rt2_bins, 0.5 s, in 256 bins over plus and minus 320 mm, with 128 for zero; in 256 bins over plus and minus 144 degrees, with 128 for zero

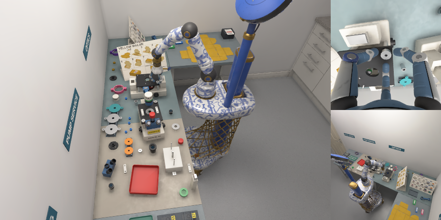R 393 -191 973, 0 0 -100, 60 80 0, 39, tips 0 -27 146, 24 14 146, -24 14 147. Base. Camera 511 1114 2093, -9 -66 -75, -99 14 0

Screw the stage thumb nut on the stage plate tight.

0 128 128 126 128 128 183 190 128 129 128 127 128 128 129 127 128 128 128 128
